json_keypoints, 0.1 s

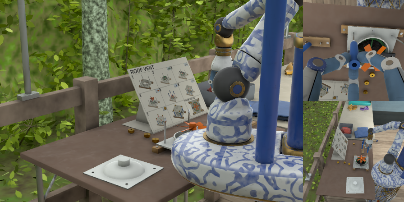R 132 -314 227, -1 0 -100, 77 64 -1, 14, tips 0 -14 146, 14 8 146, -14 8 146. Base. Camera -105 1331 665, 29 -92 -27, -95 -30 0
{"arm": {"points": [132.8, -313.3, 346.7, 119.0, -324.8, 226.9, 145.4, -302.8, 226.6], "thumb": [0.0, -13.5, 146.5], "index": [14.0, 7.8, 146.4], "middle": [-13.8, 8.0, 146.3]}, "base": [0.0, 0.0, 0.000]}

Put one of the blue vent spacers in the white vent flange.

{"arm": {"points": [133.3, -314.0, 344.2, 124.3, -320.4, 224.3, 140.1, -307.3, 224.1], "thumb": [0.0, -9.4, 144.5], "index": [9.9, 4.8, 144.4], "middle": [-9.1, 5.0, 143.9]}, "base": [-0.2, -0.1, 0.000]}
